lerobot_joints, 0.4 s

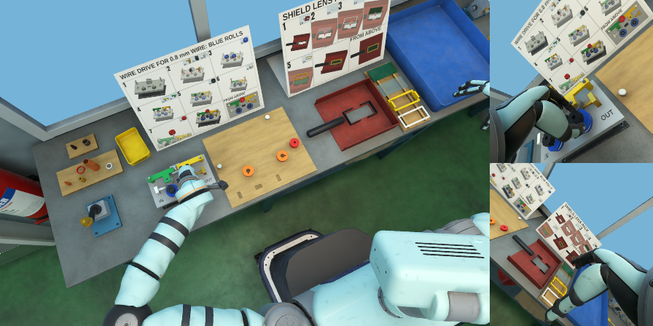R joints -18 97 77 118 147 -124 76, 320 -392 347, 0 0 -100, 100 0 0, 81, tips 13 -10 103, 18 89 104, 3 89 105. L joints 96 87 -92 120 81 -69 94, 511 292 101, -1 -2 -100, -99 -15 1, 13, tips 15 -22 103, 13 -59 105, 5 -38 53. Torso joints 230. Base. Camera 243 240 966, 28 -13 -95, -42 -91 0
{"right_j1.pos": -17.5, "right_j2.pos": 97.3, "right_j3.pos": 77.3, "right_j4.pos": 117.8, "right_j5.pos": 146.7, "right_j6.pos": -123.5, "right_j7.pos": 76.2, "right_grip.pos": 100, "right_thumb_x.pos": 12.6, "right_thumb_y.pos": -10.3, "right_thumb_z.pos": 103.3, "right_index_x.pos": 17.8, "right_index_y.pos": 89.0, "right_index_z.pos": 104.3, "right_middle_x.pos": 3.4, "right_middle_y.pos": 89.5, "right_middle_z.pos": 105.3, "left_j1.pos": 95.8, "left_j2.pos": 86.7, "left_j3.pos": -91.7, "left_j4.pos": 120.0, "left_j5.pos": 80.8, "left_j6.pos": -68.7, "left_j7.pos": 94.0, "left_grip.pos": 16, "left_thumb_x.pos": 14.5, "left_thumb_y.pos": -22.2, "left_thumb_z.pos": 103.3, "left_index_x.pos": 13.2, "left_index_y.pos": -58.5, "left_index_z.pos": 105.2, "left_middle_x.pos": 5.2, "left_middle_y.pos": -37.6, "left_middle_z.pos": 53.2, "t1.pos": 230.4, "forward.pos": 0.0, "left.pos": 0.0, "turn_left.pos": 0.0}

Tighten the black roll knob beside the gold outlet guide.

{"right_j1.pos": -17.5, "right_j2.pos": 97.2, "right_j3.pos": 77.5, "right_j4.pos": 117.7, "right_j5.pos": 147.0, "right_j6.pos": -123.8, "right_j7.pos": 76.3, "right_grip.pos": 100, "right_thumb_x.pos": 12.6, "right_thumb_y.pos": -10.2, "right_thumb_z.pos": 103.3, "right_index_x.pos": 17.8, "right_index_y.pos": 89.0, "right_index_z.pos": 104.3, "right_middle_x.pos": 3.4, "right_middle_y.pos": 89.4, "right_middle_z.pos": 105.3, "left_j1.pos": 108.6, "left_j2.pos": 70.5, "left_j3.pos": -103.5, "left_j4.pos": 112.3, "left_j5.pos": 104.6, "left_j6.pos": -106.0, "left_j7.pos": 157.6, "left_grip.pos": 16, "left_thumb_x.pos": 14.3, "left_thumb_y.pos": -22.8, "left_thumb_z.pos": 104.0, "left_index_x.pos": 13.2, "left_index_y.pos": -56.9, "left_index_z.pos": 104.3, "left_middle_x.pos": 5.2, "left_middle_y.pos": -37.1, "left_middle_z.pos": 53.9, "t1.pos": 229.7, "forward.pos": 0.0, "left.pos": 0.1, "turn_left.pos": 0.0}
